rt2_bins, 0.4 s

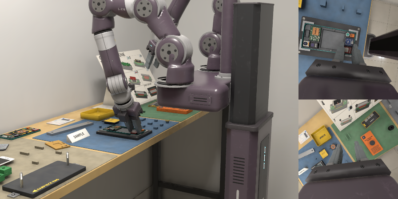R 369 -235 236, 48 -22 -85, -43 -91 -1, 39. L 265 98 34, 1 -54 -84, -100 0 -1, 26. Base. Camera -515 1416 455, 47 -86 -20, -88 -48 0

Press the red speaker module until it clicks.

0 128 128 128 128 128 128 149 128 128 134 128 128 128 152 128 128 128
